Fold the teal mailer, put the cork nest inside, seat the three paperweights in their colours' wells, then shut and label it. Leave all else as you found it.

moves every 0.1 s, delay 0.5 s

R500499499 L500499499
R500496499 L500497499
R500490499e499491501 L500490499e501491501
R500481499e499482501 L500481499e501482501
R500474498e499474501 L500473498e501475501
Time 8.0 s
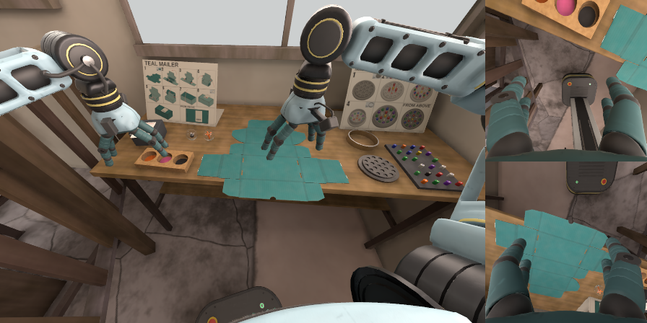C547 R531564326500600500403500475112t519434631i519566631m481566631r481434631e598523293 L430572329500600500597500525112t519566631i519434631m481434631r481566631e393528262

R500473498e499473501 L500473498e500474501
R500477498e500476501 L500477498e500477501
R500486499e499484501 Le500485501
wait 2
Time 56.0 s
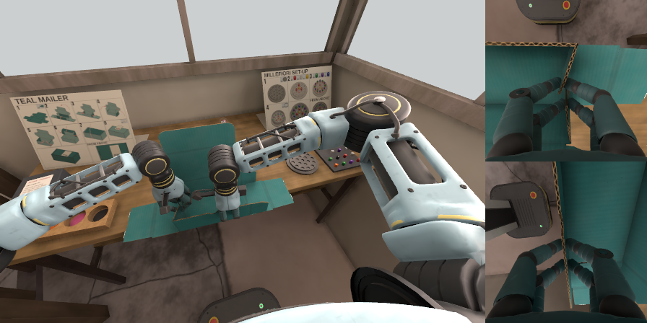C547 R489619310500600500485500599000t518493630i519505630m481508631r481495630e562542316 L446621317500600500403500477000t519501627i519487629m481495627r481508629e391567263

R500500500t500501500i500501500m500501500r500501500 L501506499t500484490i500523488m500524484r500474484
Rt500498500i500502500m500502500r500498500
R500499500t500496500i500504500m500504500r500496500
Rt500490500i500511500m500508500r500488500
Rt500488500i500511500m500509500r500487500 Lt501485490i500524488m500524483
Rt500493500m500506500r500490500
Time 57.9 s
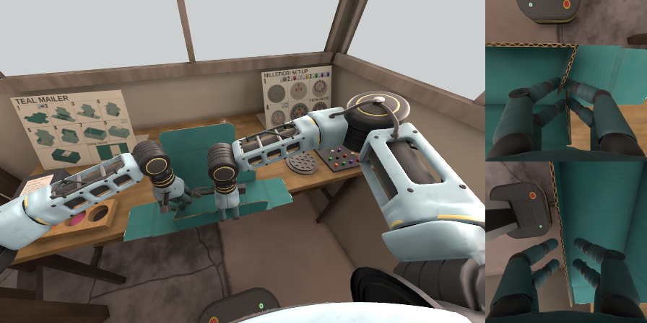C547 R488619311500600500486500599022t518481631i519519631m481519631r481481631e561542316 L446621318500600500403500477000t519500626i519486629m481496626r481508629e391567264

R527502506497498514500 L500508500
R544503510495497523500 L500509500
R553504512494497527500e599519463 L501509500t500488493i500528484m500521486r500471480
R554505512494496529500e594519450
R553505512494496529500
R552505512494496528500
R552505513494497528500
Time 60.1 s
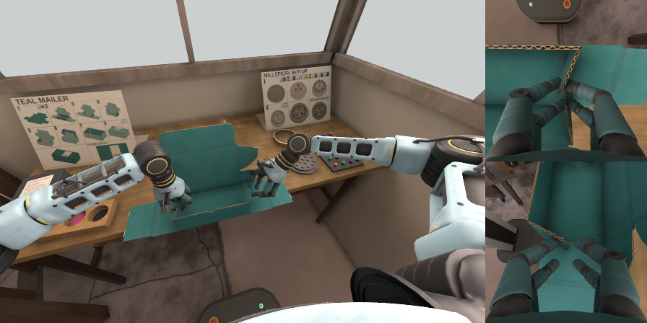C546 R510621331443580480467500594022t519481631i519519631m481519631r481481631e601554298 L445622318500600500403500477000t518500626i519487628m481495626r481508629e390567264

R520502513496504510500
R541504515493508517500
R557506508492509521500t500499500
R563508509491507524500t500499500
R559511523490502527500e517518481
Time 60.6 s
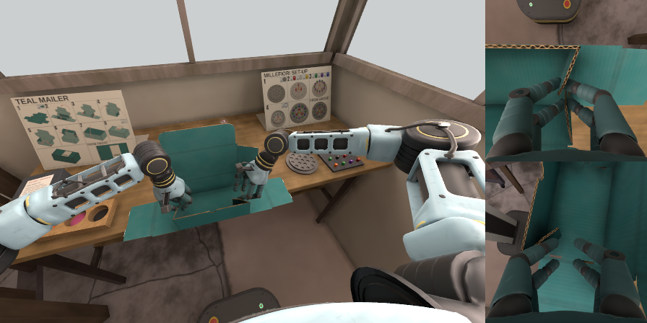C546 R499620328453586480460500592021t519482631i519519631m481519631r481481631e591551307 L446622318500600500403500477000t518500626i519487628m481495626r481508629e391567264

R539511545491498525500e488523508
R511507564494498519500e462531529
R492504559497499511500e455533532
R488502536
R492501514
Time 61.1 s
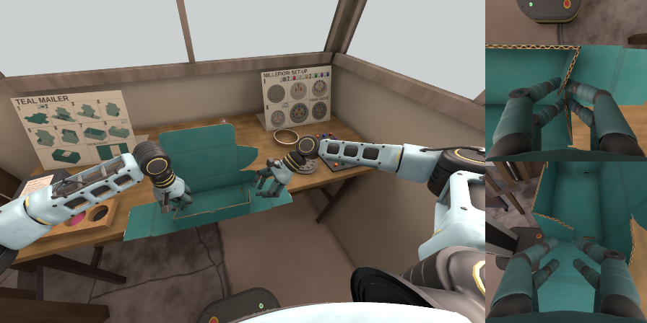C546 R518622332431568477469500595021t519482631i519519631m481519631r481481631e604557295 L445622318500600500403500477000t518500626i519487628m481495626r481508629e390567264

hold
hold
hold
hold
hold
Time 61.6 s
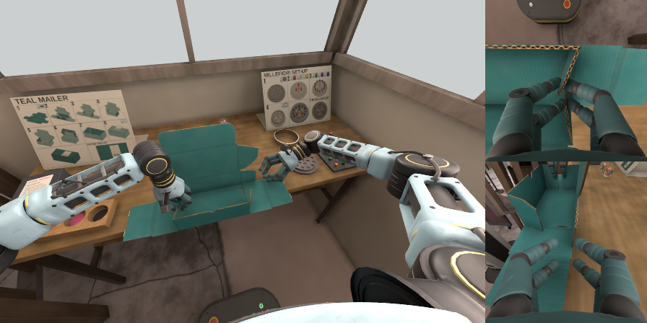C547 R523624352418550471466500594021t519481631i519519631m481519631r481481631e594568301 L446621318500600500403500477000t518500626i519487628m481495626r481507629e391567264

R498500501
hold
hold
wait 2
R486500495500502501500t500491499i500509500m500509500r500491500e500506499 L496509499
R474500491499504501500e501508497 L495509499
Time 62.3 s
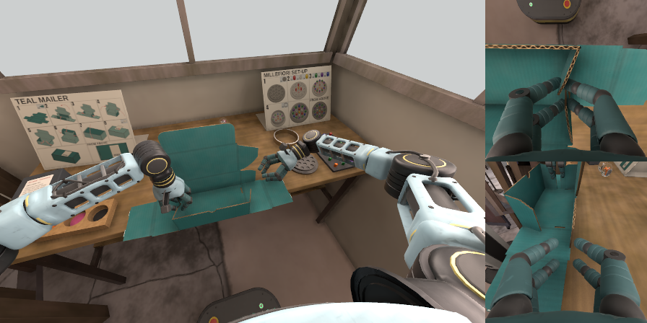C546 R522624352418550472467500594021t519481631i519519631m481519631r481481631e593568302 L445621318500600500403500477000t518500626i519487628m481495626r481507629e391567264

R475500489t500492500m500508500
R485500487500503501500r500496500 L496509500
R496500479500504502500
R500500470500506502500
R497500466499510502500
R491500466499512501500
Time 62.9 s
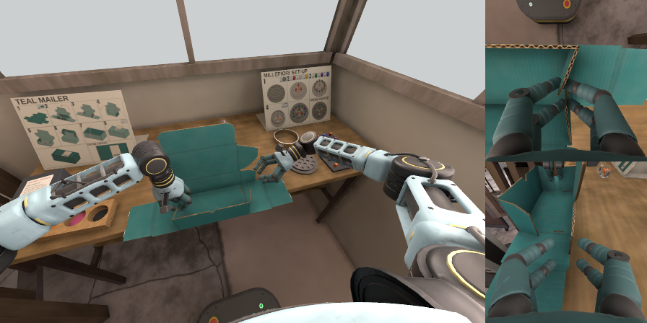C546 R517624351417549473469500595035t519474631i519526631m481525631r481475631e593570302 L445621318500600500403500477000t518500626i519487628m481495626r481507629e390567264

R486499469500513498500
R484499472501513493500i500498500
R488497476502511482500
R494495479502508473500i500497500
R494492486502503465500
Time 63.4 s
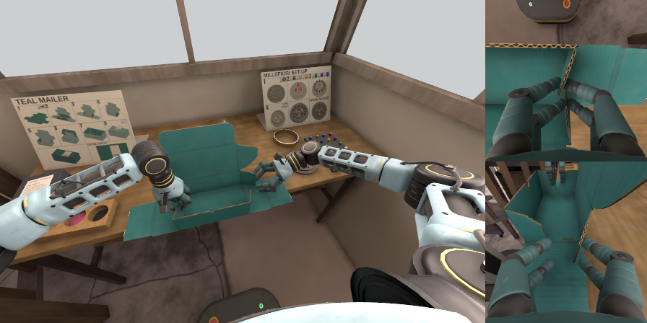C546 R514624341414547481478499598042t519472631i519530631m481528631r481472631e601569295 L445621318500600500403500477000t518500626i519487628m481495626r481507629e390567264

R492492493503500462500i500496500
R489493500503497465500e472482534
R487494503504495471500
R486495504503494476500
R484496504503493477500
